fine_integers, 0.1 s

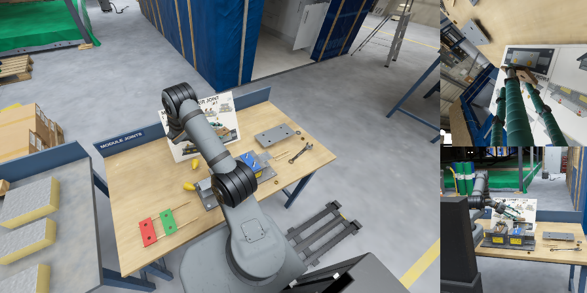R 646 -197 938, 29 -78 -55, -19 52 -83, 60. Base. Camera 9 132 1637, 58 -31 -76, -47 -88 0
64614,-19735,93834,-4534,25898,-13943,5991,0,0,0

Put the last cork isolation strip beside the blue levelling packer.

64611,-19739,93849,-4524,25890,-13937,4700,0,-896,0
